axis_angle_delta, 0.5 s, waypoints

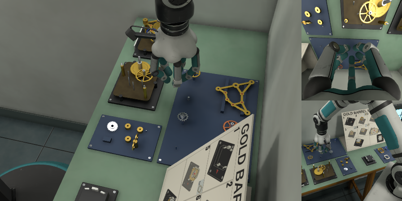R 607 -80 103, -1 1 -100, 99 10 0, 22, tips 0 -19 146, 18 -6 147, 11 15 146, -11 15 147, -18 -6 146. Base. Camera 421 -609 711, 14 61 -78, 95 -30 -6

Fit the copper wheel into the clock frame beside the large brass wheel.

position: 8.0 -12.0 -2.1; rotation: -0.01 -0.01 -1.00 22.1; gripper: 3.6; thumb: 0.0 -0.8 0.0; index: 0.8 -0.2 0.0; middle: 0.4 0.6 0.0; ring: -0.4 0.6 0.0; little: -0.8 -0.2 0.0
base: 0.0 0.0 0.0
